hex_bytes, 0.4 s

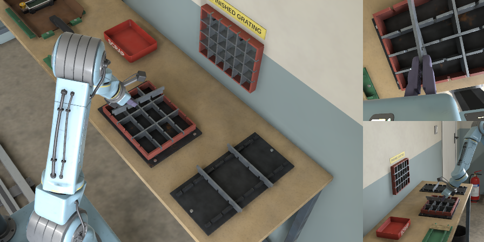R -153 1064 918, 44 85 29, 55 -1 -83, 4. Base. Camera 1145, 0 78 62, 100 0 0

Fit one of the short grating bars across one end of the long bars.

79765E8D68987FA6F9FFF800800800
